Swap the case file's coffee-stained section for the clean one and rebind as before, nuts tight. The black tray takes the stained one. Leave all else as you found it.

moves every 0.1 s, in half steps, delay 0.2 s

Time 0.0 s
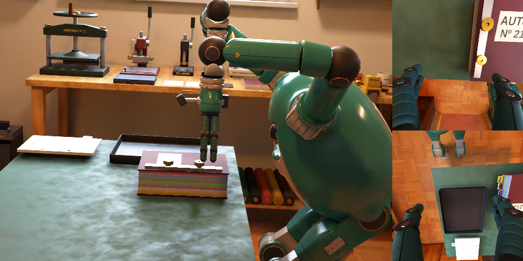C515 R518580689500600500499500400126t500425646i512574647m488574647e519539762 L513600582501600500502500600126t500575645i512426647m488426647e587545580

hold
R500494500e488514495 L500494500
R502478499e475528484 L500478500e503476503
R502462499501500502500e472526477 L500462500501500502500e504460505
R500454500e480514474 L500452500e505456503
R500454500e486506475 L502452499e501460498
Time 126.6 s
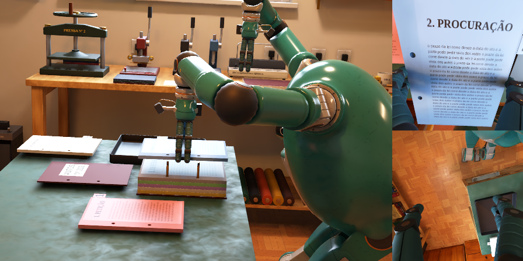C515 R547568732500600500479500402126t500425646i512574647m488574647e578541792 L497611614500600500501500600126t500590636i512411636m488411636e525563546

L463490415
L458498406498498501500
L458498406
L458498406
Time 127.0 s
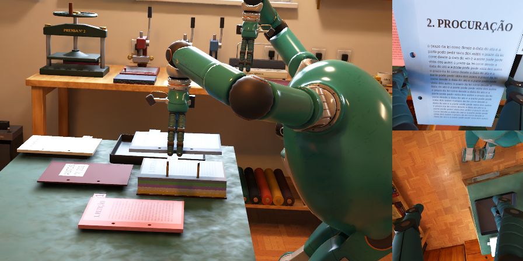C515 R547568732500600500479500402126t500425646i512574647m488574647e578541792 L491605601501600500501500600126t500590636i512411636m488411636e534558540

L459500408
L457500408
L460504412
L462514417
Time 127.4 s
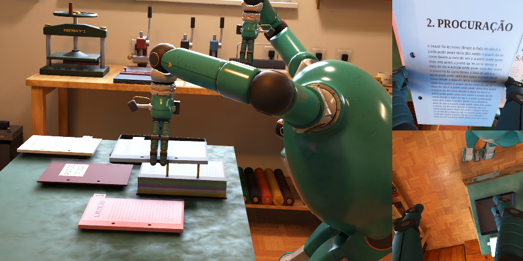C515 R547568732500600500479500402126t500425646i512574647m488574647e578541792 L482605581500600500500500600126t500590636i512411636m488411636e542555537

L466528426498498501500
L473544441i500525510
L479556456
L488560472
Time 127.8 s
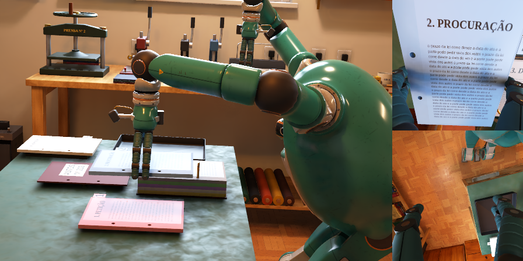C515 R547568732500600500479500402126t500425646i512574647m488574647e578541792 L474609563500600500500500600126t500590636i512411636m488411636e544555536

L493562483
L496562493
L498560499
L501546502
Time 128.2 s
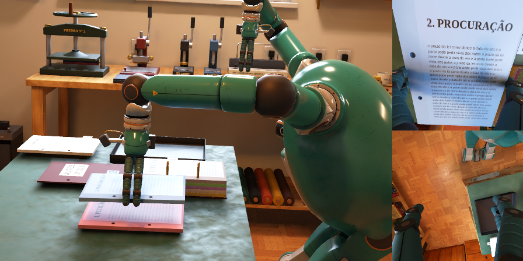C515 R547568732500600500479500402126t500425646i512574647m488574647e578541792 L471622555500600499500501600126t500590636i512411636m488411636e543557536

L502530501
L500514500
hold
hold
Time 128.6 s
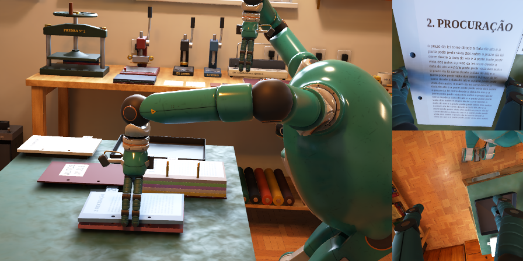C515 R547568732500600500479500402126t500425646i512574647m488574647e578541792 L471632555500600499499501600126t500590636i512411636m488411636e542559536

Lt500471511i500526511
hold
hold
hold
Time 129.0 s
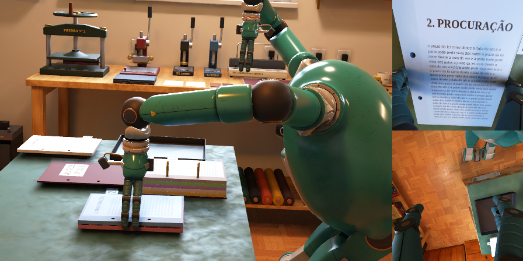C515 R547568732500600500479500402126t500425646i512574647m488574647e578541792 L471633555500600499499501600126t500590636i512411636m488411636e542559536

L500496500
hold
Lt500472511
hold
hold
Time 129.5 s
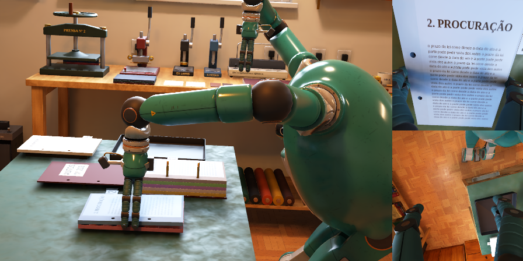C515 R547568732500600500479500402126t500425646i512574647m488574647e578541792 L471633555500600499499501600126t500590636i512411636m488411636e542559536

L501500502t500487507i500512506m500511506
Lt500499500i500500501m500500501
L500500500t500501499i500498499m500498499
Lt500502498i500497498m500497498
Lt500504497i500496497m500496497
Lt500506496i500494497m500494497
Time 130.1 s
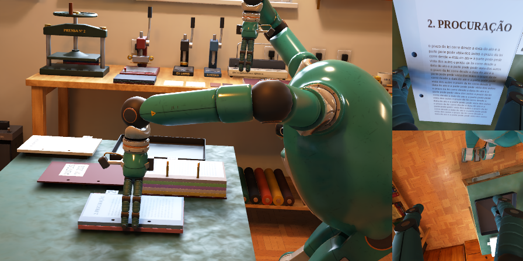C515 R547568732500600500479500402126t500425646i512574647m488574647e578541792 L471633555500600499499501600126t500591634i512409636m488409636e542559536

Lt500505496i500495497m500495497
hold
Li500499499m500499499
Lt500501499i500499499
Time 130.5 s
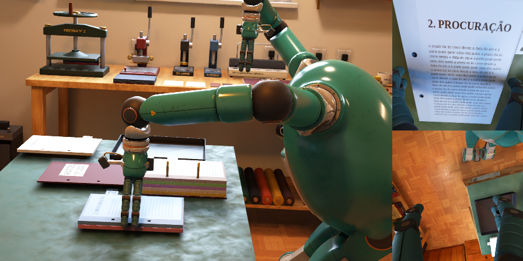C515 R547568732500600500479500402126t500425646i512574647m488574647e578541792 L471633555500600499499501600126t500597630i512403632m488403632e542559536

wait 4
L500494500
L500484500
L501464502
L502442501
L507426509
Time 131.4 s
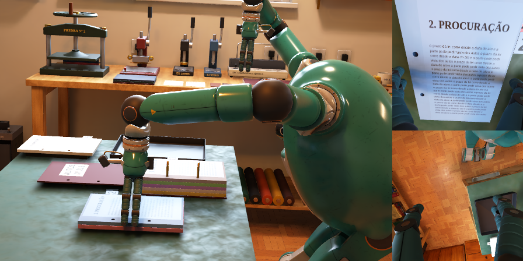C515 R547568732500600500479500402126t500425646i512574647m488574647e578541792 L471631555500600499499501600126t500598629i512403632m488403632e542559536

L512420521
L520426540500502500500
L531440558501504498500
L540460574501504498500
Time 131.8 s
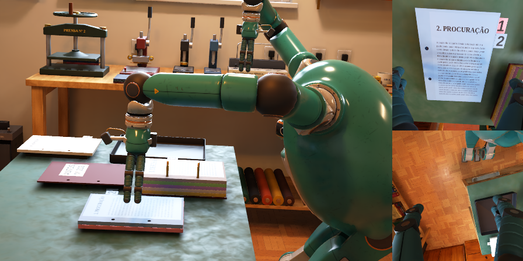C515 R547568732500600500479500402126t500425646i512574647m488574647e578541792 L472617558500600499500501600126t500598629i512403632m488403632e544556536

L543478585499504498500
L544492589499504496500
L547498591501504496500
L547500591501504498500e477506509
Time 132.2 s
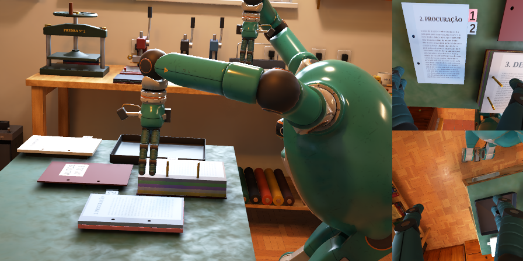C515 R547568732500600500479500402126t500425646i512574647m488574647e578541792 L480607573500600499502501600126t500598629i512403632m488403632e545554536

L547502591501506498500
L547500592501506498500
L547502592501504496500
L543502585501504496500
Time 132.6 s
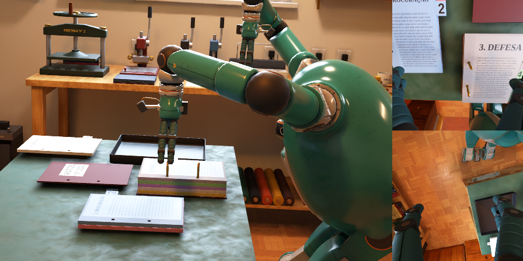C515 R547567732500600500479500402126t500425646i512574647m488574647e578541792 L490607592502600499506501600126t500598629i512403632m488403632e539556538

L538508574
L528514554501502498500
L517520529
L505520509
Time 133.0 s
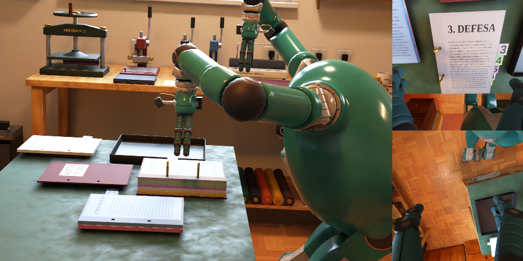C515 R547568732500600500479500402126t500425646i512574647m488574647e578541792 L499608611504600499509501600126t500598629i512403632m488403632e527561544

L501510502
hold
L500500500
hold
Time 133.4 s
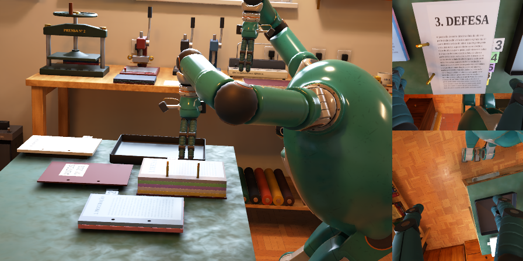C515 R547568732500600500479500402126t500425646i512574647m488574647e578541792 L502611614505600499509501600126t500598629i512403632m488403632e525563546

hold
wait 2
L500510500
L500520500
L500536500
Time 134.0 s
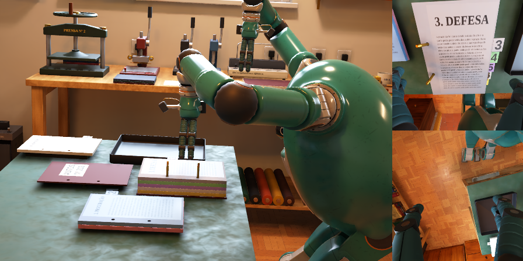C515 R547568732500600500479500402126t500425646i512574647m488574647e578541792 L502611615505600499509500600126t500598629i512403632m488403632e525563546

L500548500502500501500e507502496
L500554500e505506496
L500552500
L500542500
